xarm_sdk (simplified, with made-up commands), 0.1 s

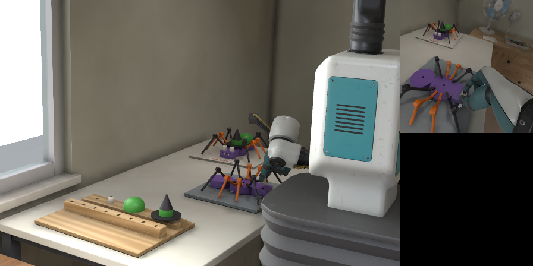R 350 -447 74, 42 -3 -91, -7 -100 0, 4, tips 16 34 124, 16 60 125, 6 45 63, -10 43 56, -22 42 51. Base. Camera -299 1294 663, 43 -87 -24, -89 -45 3
arm.set_servo_cartesian([349.7, -446.6, 73.8, -179.9, -25.1, -3.8])
arm.set_gripper_position(33)
arm.move_thumb(15.9, 33.8, 124.3)
arm.move_index(16.0, 59.7, 125.3)
arm.move_middle(6.4, 45.3, 63.1)
arm.move_ring(-9.8, 43.1, 55.6)
arm.move_little(-22.1, 42.3, 50.7)
base.move(0.0, 0.0, 0.0)

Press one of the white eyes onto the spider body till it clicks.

arm.set_servo_cartesian([351.2, -446.2, 73.7, -179.9, -25.1, -3.8])
arm.set_gripper_position(0)
arm.move_thumb(17.3, 45.0, 121.1)
arm.move_index(17.7, 48.2, 121.5)
arm.move_middle(6.4, 45.3, 63.0)
arm.move_ring(-9.9, 43.3, 55.5)
arm.move_little(-21.8, 42.3, 50.6)
base.move(0.0, -0.1, 0.0)
